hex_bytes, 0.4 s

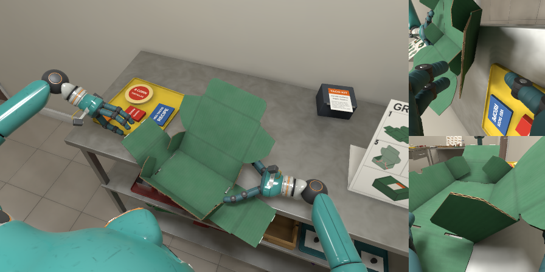R 94 727 419, -93 15 32, 32 -4 95, 126, tips 0 -86 139, 12 86 140, -12 85 140. L -259 665 556, 76 60 -25, -54 80 26, 70, tips 0 44 145, 12 -43 146, -12 -43 147. Base. Camera 1633, 0 79 62, 100 0 0

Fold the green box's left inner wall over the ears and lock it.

7FF8007A38008008000008008008008008008008008008007845D97A43CA98A9314978008268008007D98008007D3800800800800
